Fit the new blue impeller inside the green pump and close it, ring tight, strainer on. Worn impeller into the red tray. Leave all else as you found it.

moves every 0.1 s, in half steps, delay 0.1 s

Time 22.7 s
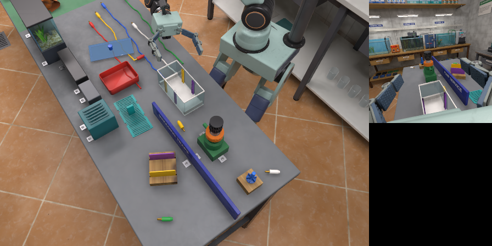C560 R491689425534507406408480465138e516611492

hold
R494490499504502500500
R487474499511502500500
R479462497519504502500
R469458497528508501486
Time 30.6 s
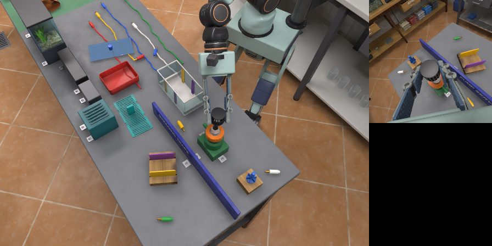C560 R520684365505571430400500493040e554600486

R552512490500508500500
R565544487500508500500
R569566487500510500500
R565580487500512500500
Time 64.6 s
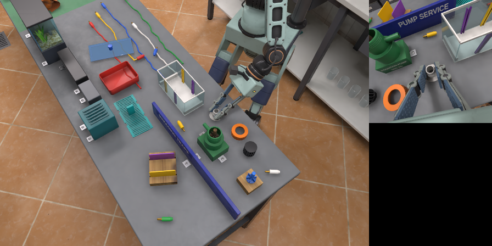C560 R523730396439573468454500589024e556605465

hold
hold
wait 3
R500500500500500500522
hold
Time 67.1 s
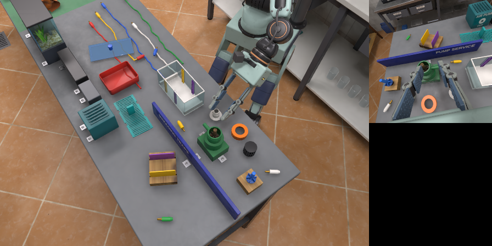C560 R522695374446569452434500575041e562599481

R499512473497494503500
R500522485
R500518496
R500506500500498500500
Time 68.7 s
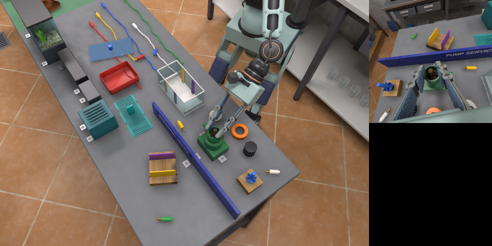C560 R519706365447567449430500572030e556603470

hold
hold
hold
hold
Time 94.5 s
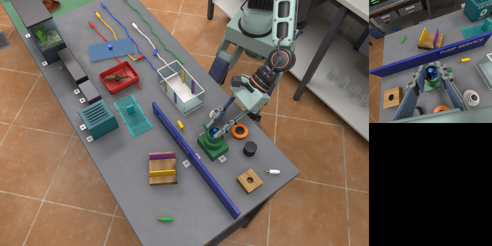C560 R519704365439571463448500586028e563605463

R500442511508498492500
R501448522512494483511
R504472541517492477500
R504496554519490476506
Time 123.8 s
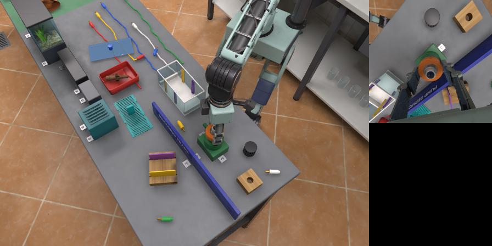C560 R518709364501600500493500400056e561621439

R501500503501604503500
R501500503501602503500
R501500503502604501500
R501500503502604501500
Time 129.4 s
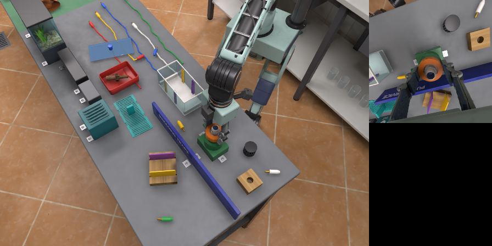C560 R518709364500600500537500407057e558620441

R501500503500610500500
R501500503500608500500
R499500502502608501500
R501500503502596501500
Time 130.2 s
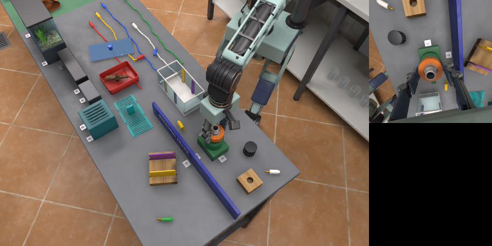C560 R518709364500600500418500443057e566623437

R501500503502528501500
R501500503500522500500
R501500503500520500500
hold
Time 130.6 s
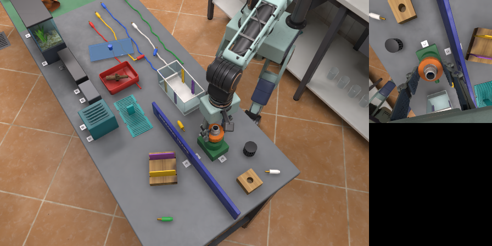C560 R518709364500600500411500455057e566623436

hold
R501500503502506501519
hold
R501500503500506500500
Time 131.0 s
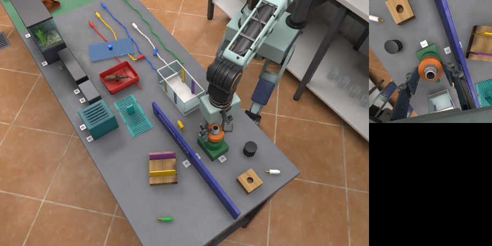C560 R519709365500600500410500457066e567624436

hold
R498500499
hold
hold
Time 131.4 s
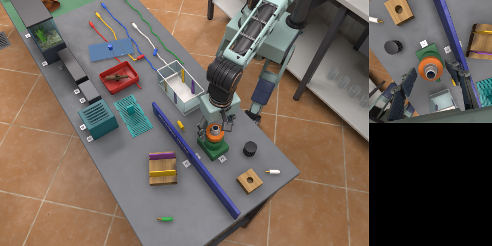C560 R518709365500600500409500459077e567624436

hold
R500480500
R500456500
R500436500
R500428500
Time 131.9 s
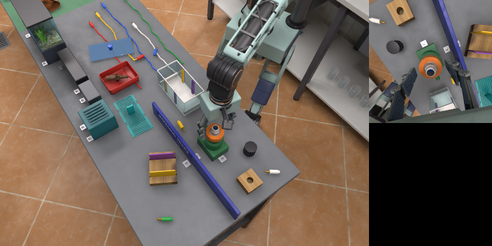C560 R519703365500600500409500459077e566622438

R500424500
R503424499
R511440500498502499500
R522460499492506499500
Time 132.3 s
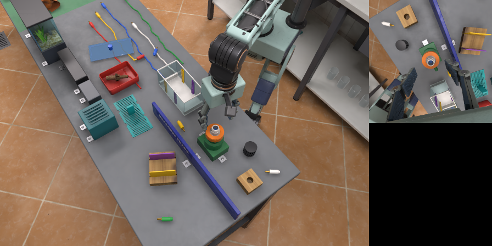C560 R519687365500600499409500459077e565620440

R542484499484514497500
R556506501477518497500
R561520501473520497500
R561530501473522497500
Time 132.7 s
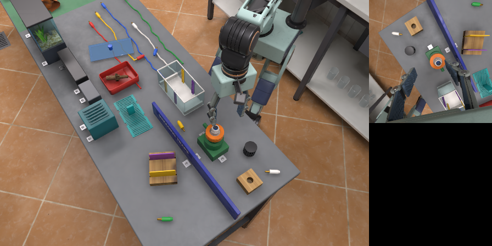C560 R529685365501599486405497469077e572611452

R555538500473522497500
R553544499471522496497
R546548501471522496500
R542552499473522497500
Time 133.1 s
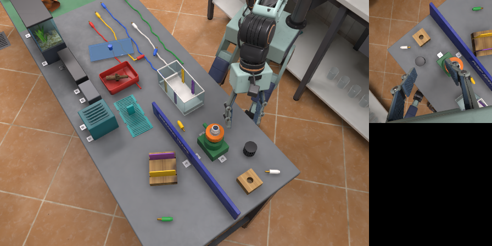C560 R539693364500595468401495484076e576605464

R536556498473520497500
R531558499471520496500
R524562500472522494500
R518562499474520495500
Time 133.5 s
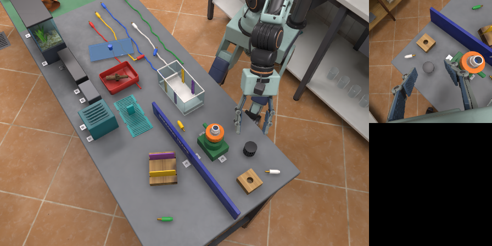C560 R548707364496585447400497503074e576602472

R509550500481514498500
R499532502491508500500
R501522498496504500500
R500520500496502498500
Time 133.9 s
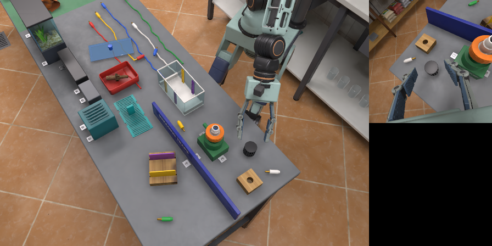C560 R550716364491578438401499513074e570602470

R499510502
hold
R505500498500500500500
hold
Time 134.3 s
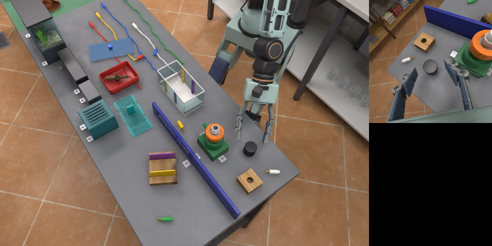C560 R550718364491577437401500514074e566602470

hold
R499516493500500500497
R498534484500500500491
R496542479
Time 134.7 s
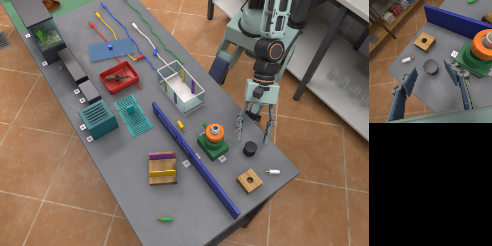C560 R550721363490577437401499515068e561604466

R501538478498498499494
R502534481
R498528484
R500516491501500498500
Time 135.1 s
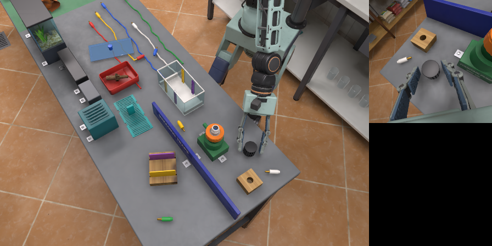C560 R549729359491577437401500514058e552609459

hold
hold
R500500500500500500471
hold
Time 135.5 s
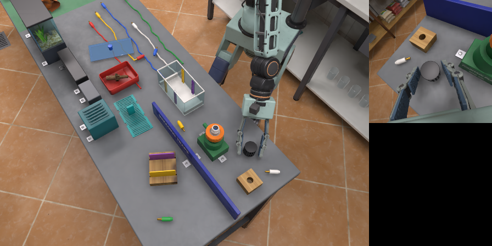C560 R549730358491577437401500514058e552609458

hold
hold
hold
hold
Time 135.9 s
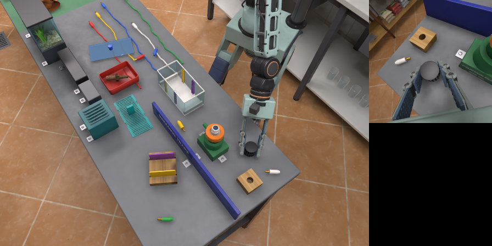C560 R549730358491577437401500514040e552609458

hold
hold
R499476502
R496450505500496500500
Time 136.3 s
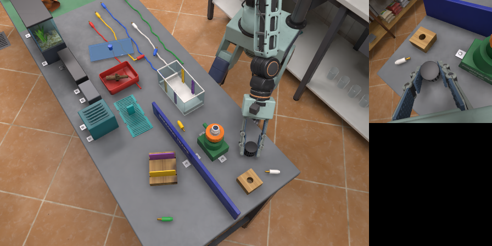C560 R549730358491577437401500514040e554608460

R490424507499490502500
R483410508500486500500
R474400515500482500500
R462400522502480501500
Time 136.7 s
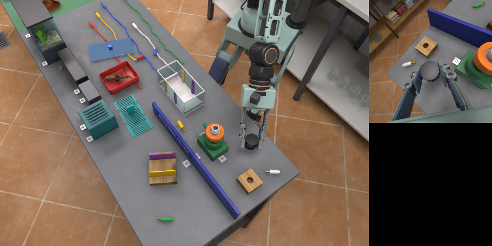C560 R547712360497577436400501505040e565602472

R448408529502482501500
R440412532502480501500
R433422538500480500500
R425430541500480500500
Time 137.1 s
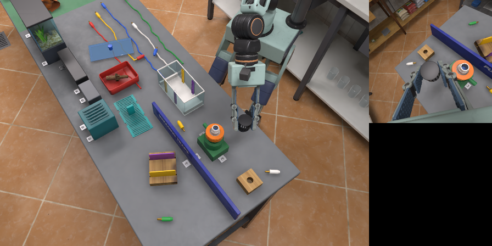C560 R536692366506577437400500490040e564599483

R422450542500482500500
R422472542500482500500
R435506537501484498500
R449534530500486500500
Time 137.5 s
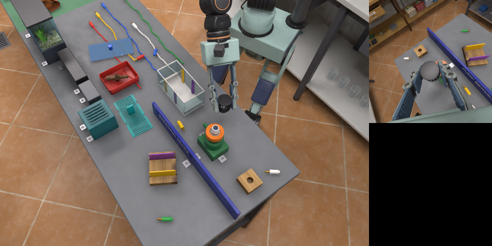C560 R520683376515577438403500477040e560599482

R469550517500490500500
R485550509502496501500
R496534505
R499514502
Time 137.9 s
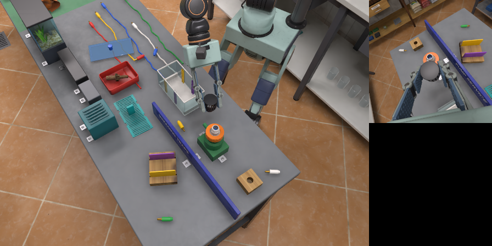C560 R514693379519578440404500471040e556601478

hold
hold
R505500485500498500500
R509500469
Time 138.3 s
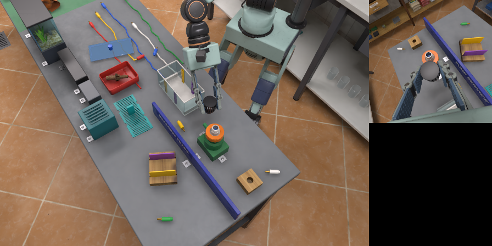C560 R514693379518578440404500471040e556601477

R512500457500500500500
R515498452
R514500454
R512502459
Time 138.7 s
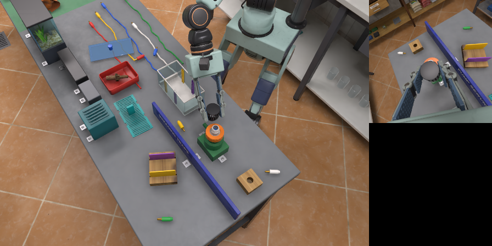C560 R517693370519578440405500470040e556603471

R509500469
R506500481
R502500490
hold
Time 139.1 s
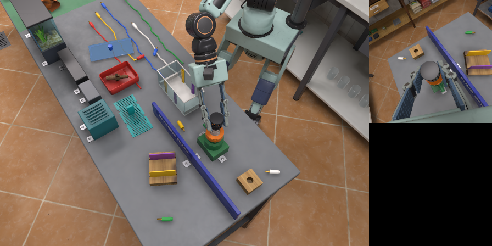C560 R518694364519578440405500470040e555604468

hold
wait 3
R501502503
hold
R500504500
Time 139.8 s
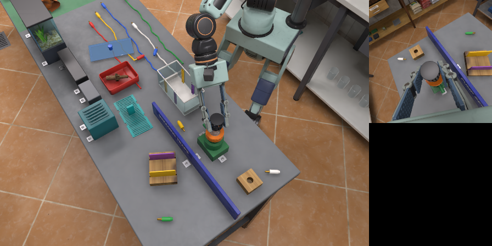C560 R518694364519578440405500470040e555604469

R500506500
R500508500
R500508500
R500508500
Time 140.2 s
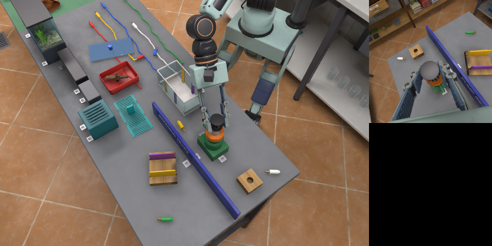C560 R519695364519578440405500470040e555604468

R500508500
R499506502
hold
hold
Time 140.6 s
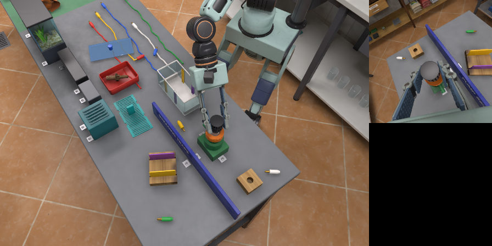C560 R519697364519578440405500470040e555604468

hold
R500502500
R500506500
R500510500
R500510500
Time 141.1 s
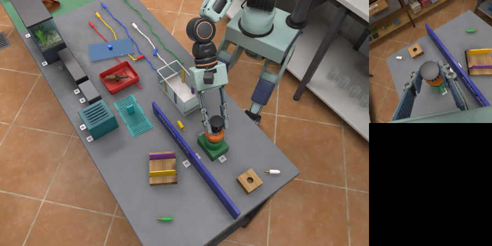C560 R518698364519578440405500470040e555605467

R500512500
R500516500
R500520500
R500524500
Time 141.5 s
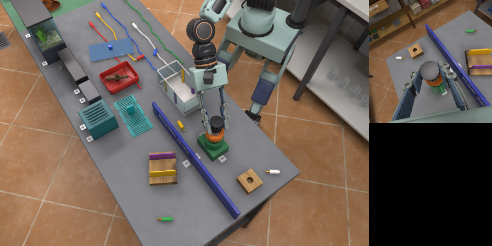C560 R518698364519577439404500470040e554605467

R500530500
R500534500
R500536500
hold
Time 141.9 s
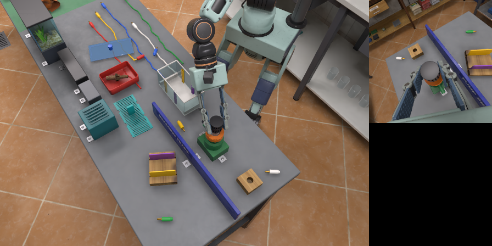C560 R518698364519576438404499470040e554605467

R499504497503500499500
hold
hold
hold
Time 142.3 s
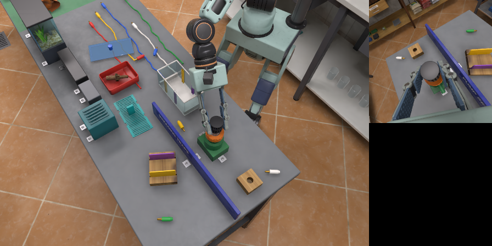C560 R518698364519577439404500470040e554605467

hold
hold
R500500500502500501500
R500498500
hold
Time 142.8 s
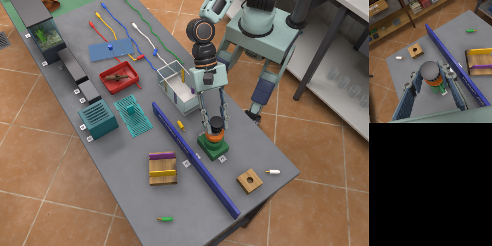C560 R518698364519577439404500470040e554605467

hold
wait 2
R500498500502500501522
hold
hold
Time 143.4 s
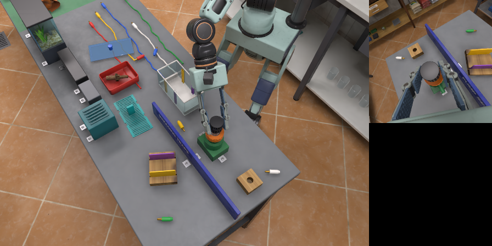C560 R518698364519578440404500470054e555605467

hold
hold
hold
R497486507
R495470515
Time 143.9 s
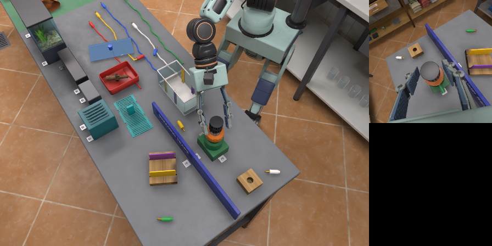C560 R519698364519578440404500470062e555604468

R492454523500500500503
R490446526500500500512
R489438535
R488430543500500500512
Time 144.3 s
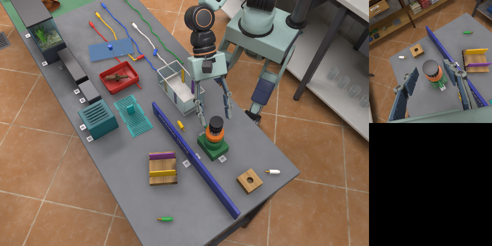C560 R517687369518578440404500470074e557601475

R485428544
R487434540500498500510
R491450531
R493466521
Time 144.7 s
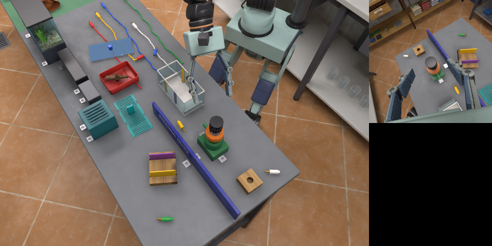C560 R514672378518577440405499470090e560599484

R495482511
hold
hold
hold
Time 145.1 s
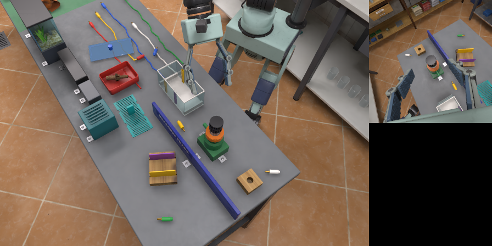C560 R513669381519578440405500470090e560599485

hold
hold
hold
hold
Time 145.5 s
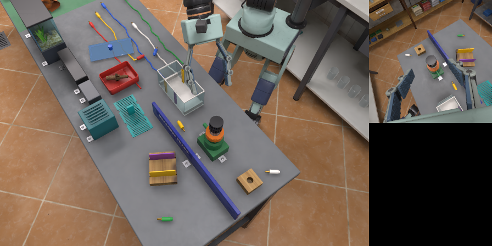C560 R513669381519578440405500470090e560599485

hold
hold
hold
hold
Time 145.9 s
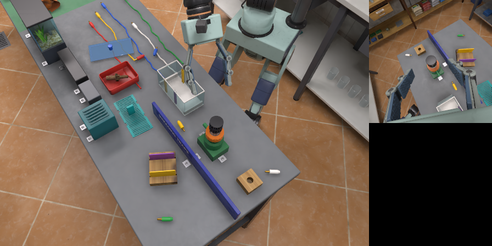C560 R513669381519578440405500470090e560599485

done
